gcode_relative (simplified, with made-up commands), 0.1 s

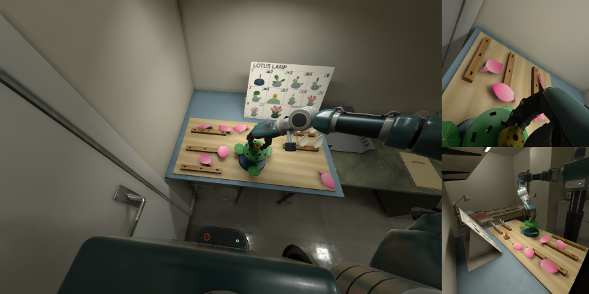R 477 -112 147, 1 -1 -100, 25 97 -1, 23, tips 16 28 124, 24 65 125, 6 67 125, -10 41 57, -22 41 52. Base. Head 7 58. Camera 121 4 681, 53 6 -85, 11 -99 0

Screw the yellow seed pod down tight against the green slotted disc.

G91 G1 X0.1 Y0.3 Z0.1 A-0.1 B0.0 C-5.1 S7.9
M100 (little) -0.3 0.8 -0.9
